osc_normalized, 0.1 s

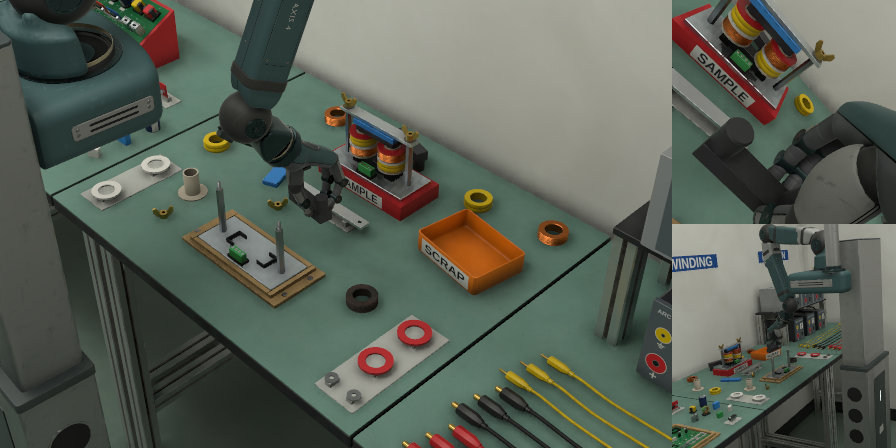R 403 -66 123, 0 -12 -99, 100 -6 1, 18, tips 15 30 124, 23 63 126, 6 63 125. Base. Camera -419 -1095 1136, 50 60 -62, 76 -65 -1

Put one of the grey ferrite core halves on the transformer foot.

[-0.055, 0.042, -0.005, 0.008, -0.007, 0.022, 0.94, -0.007, 0.003, -0.001, 0.000, 0.000, 0.000, 0.000, 0.000, 0.000, 0.000, 0.000, 0.000]
